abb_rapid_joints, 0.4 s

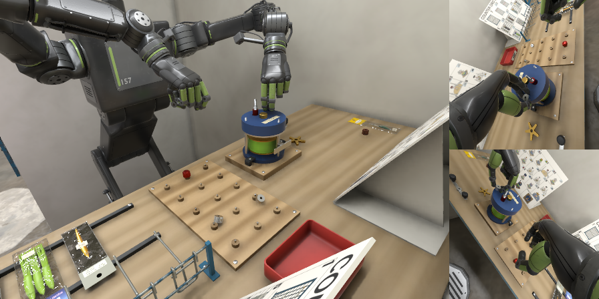R joints 125 27 -109 128 -104 61 -97, 384 -7 173, -1 0 -100, 91 42 -1, 13, tips 18 27 106, 18 67 108, 6 43 74, -10 40 66, -22 39 60. L joints 112 62 -108 111 102 -52 -5, 465 204 147, -1 1 -100, -64 77 1, 12, tips 16 -33 124, 24 -61 125, 5 -60 125, -10 -42 56, -22 -42 50. Torso joints 358. Base. Camera 920 -343 408, -67 55 -49, 66 75 -7
T_ROB_R: MoveAbsJ [124.8,27.1,-108.7,127.6,-104.4,60.6,-97.0], vmax, fine, tool0;
T_ROB_R: g_MoveTo 13.4;
T_ROB_R: Set_thumb [17.7,26.8,106.4];
T_ROB_R: Set_index [17.5,67.2,108.1];
T_ROB_R: Set_middle [6.4,43.4,74.0];
T_ROB_R: Set_ring [-10.0,40.3,66.1];
T_ROB_R: Set_little [-21.6,38.7,59.7];
T_ROB_L: MoveAbsJ [112.2,62.3,-108.0,111.0,102.4,-51.9,-4.5], vmax, fine, tool0;
T_ROB_L: g_MoveTo 12.1;
T_ROB_L: Set_thumb [15.6,-33.3,124.1];
T_ROB_L: Set_index [23.7,-60.9,125.0];
T_ROB_L: Set_middle [5.4,-60.0,125.2];
T_ROB_L: Set_ring [-9.9,-42.3,55.9];
T_ROB_L: Set_little [-22.0,-41.7,50.4];
Set_torso [357.6];
Set_base [0.0,0.0,0.0];

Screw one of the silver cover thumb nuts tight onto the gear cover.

T_ROB_R: MoveAbsJ [124.8,27.0,-108.7,127.4,-104.4,60.6,-97.1], vmax, fine, tool0;
T_ROB_R: g_MoveTo 13.6;
T_ROB_R: Set_thumb [17.6,26.1,106.5];
T_ROB_R: Set_index [17.2,67.7,108.0];
T_ROB_R: Set_middle [6.4,43.7,73.6];
T_ROB_R: Set_ring [-10.0,40.2,65.8];
T_ROB_R: Set_little [-21.2,38.8,59.0];
T_ROB_L: MoveAbsJ [117.7,59.1,-111.0,122.1,73.4,-62.2,55.2], vmax, fine, tool0;
T_ROB_L: g_MoveTo 15.8;
T_ROB_L: Set_thumb [16.5,-31.2,123.9];
T_ROB_L: Set_index [23.6,-62.4,124.9];
T_ROB_L: Set_middle [5.4,-61.8,125.0];
T_ROB_L: Set_ring [-10.3,-42.6,56.0];
T_ROB_L: Set_little [-21.6,-41.7,50.3];
Set_base [0.0,0.2,0.0];
